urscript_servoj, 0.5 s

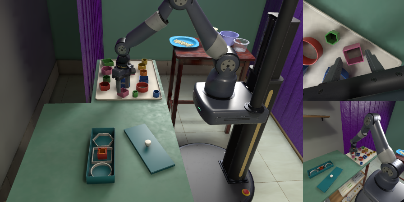R joints 10 47 84 0 49 33, 535 -84 47, 0 0 -100, 69 73 0, 56. Torso joints 486. Base. Camera 581 1075 754, -14 -82 -56, -99 13 6
servoj([0.1756, 0.8197, 1.4588, -0.0027, 0.8614, 0.5839])
rq_move(125)
set_torso([0.486])
set_base([0.000, 0.000, 0.0000])

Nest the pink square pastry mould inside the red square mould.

servoj([0.1756, 0.8515, 1.4619, -0.0028, 0.8254, 0.5841])
set_base([0.000, 0.000, 0.0001])
